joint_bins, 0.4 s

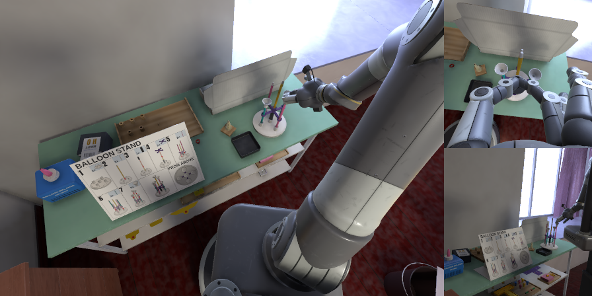R joints 21 29 3 121 -80 -39 141, 650 -32 277, 58 41 -70, 61 -79 4, 0, tips 0 -9 174, 30 103 173, 0 7 176, -30 104 173. Torso joints 867. Camera 3 165 938, 48 6 -87, 12 -99 0

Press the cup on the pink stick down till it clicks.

128 117 127 130 118 126 141 0 128 109 136 128 136 123 128 150 141 128 132 126 128
